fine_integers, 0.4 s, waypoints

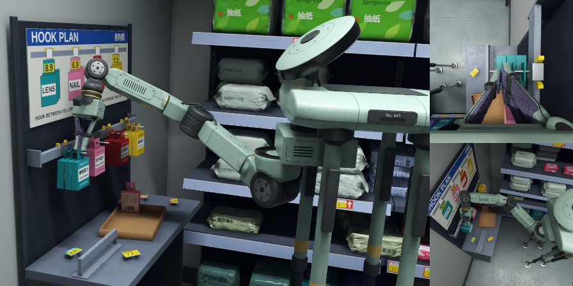R 819 -81 351, 9 38 -92, 97 -23 0, 2. Base. Camera 394 1345 720, 1 -97 -23, -100 -2 5
81932,-8107,35125,-22419,-17773,-4478,150,0,0,0

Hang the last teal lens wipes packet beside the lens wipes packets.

81932,-8107,35025,-22421,-17775,-4467,1200,-1,-14,-1
